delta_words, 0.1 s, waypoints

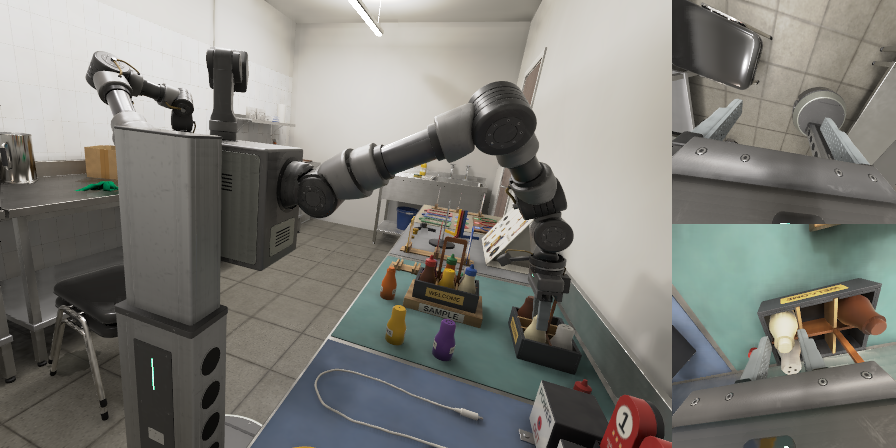R 510 367 678, 13 99 -4, 36 -1 93, 38. L -592 226 1332, 0 100 0, 94 0 -34, 110. Base. Camera 462, 3 27 96, 99 -10 0

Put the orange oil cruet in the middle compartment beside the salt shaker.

R up 10 tipnear 1 L right 0 B500500501
